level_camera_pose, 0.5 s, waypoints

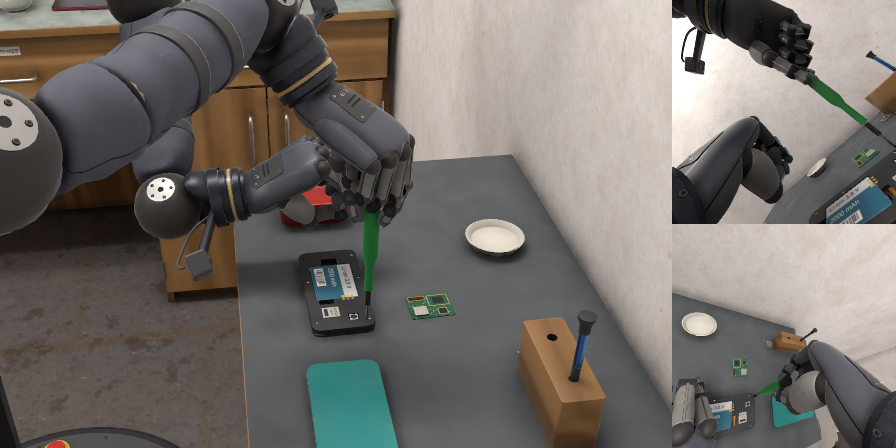R 33 464 716, 1 100 -2, 92 -2 -40, 2, tips 14 35 124, 16 58 125, 6 45 63, -10 43 56, -22 42 50. L 33 528 831, 85 49 19, -51 86 6, 0, tips 21 -44 80, 18 -48 125, 6 -43 74, -10 -40 67, -22 -39 60. Base. Camera 1489, 0 56 83, 100 1 0
R508616429501600498592498460002t500500500i500500500m500500500r500500500l500500500 L508632458585549519449586506000t500500500i500500500m500500500r500500500l500500500 B500500500

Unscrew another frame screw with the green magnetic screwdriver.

R508616429503600501592498460000t507526489i505474488r500499500 Lt500500499
